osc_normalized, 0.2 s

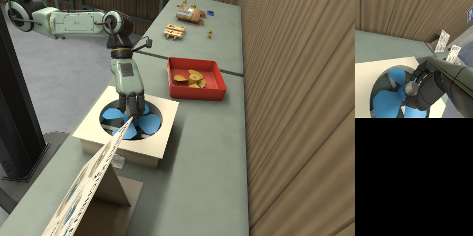R 495 -209 124, -1 0 -100, 42 -91 -1, 46, tips 20 23 148, 31 88 149, 8 89 150, -13 50 75. Camera 596 -814 657, 6 74 -67, 99 5 15

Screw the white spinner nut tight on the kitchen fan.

[0.000, 0.000, 0.000, 0.006, -0.005, 0.364, 0.19, -0.001, 0.007, -0.001, 0.000, 0.000, 0.000, 0.000, 0.000, 0.000, 0.000, -0.010, 0.016]
